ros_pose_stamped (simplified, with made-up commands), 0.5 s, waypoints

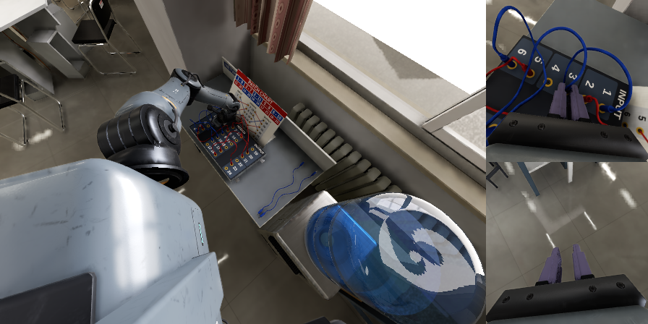R -278 34 820, -51 5 -86, -2 100 7, 24. L 166 707 869, -40 50 -77, 78 63 0, 10. Base. Head 74 69. Camera 176 54 1746, 10 35 -93, 96 -27 0
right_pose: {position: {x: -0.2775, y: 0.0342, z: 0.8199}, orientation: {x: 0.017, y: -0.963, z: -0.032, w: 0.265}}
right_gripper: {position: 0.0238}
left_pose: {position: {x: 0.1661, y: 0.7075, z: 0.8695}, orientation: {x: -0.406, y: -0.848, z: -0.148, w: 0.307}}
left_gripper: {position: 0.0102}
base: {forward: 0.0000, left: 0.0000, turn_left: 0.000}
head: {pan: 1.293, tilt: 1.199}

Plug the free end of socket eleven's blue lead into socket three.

right_pose: {position: {x: -0.2779, y: 0.0331, z: 0.8201}, orientation: {x: 0.016, y: -0.963, z: -0.031, w: 0.266}}
left_pose: {position: {x: 0.1650, y: 0.7018, z: 0.8536}, orientation: {x: -0.407, y: -0.852, z: -0.141, w: 0.296}}
left_gripper: {position: 0.0000}
base: {forward: 0.0001, left: 0.0003, turn_left: 0.000}
